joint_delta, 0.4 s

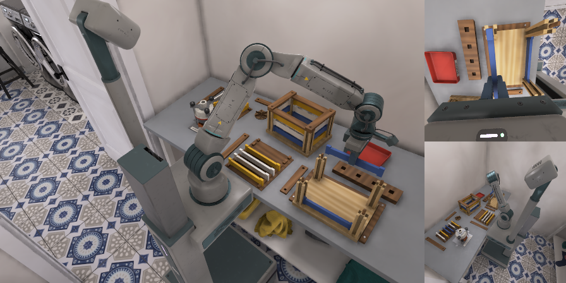R joints 7 36 -57 97 32 65 15, 408 -376 199, 0 -1 -100, -100 -4 0, 9. Torso joints 543. Base. Camera -329 -557 975, 45 57 -69, 70 -71 -13

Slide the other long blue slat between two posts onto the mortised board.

R497523510539530440479491 B500500500
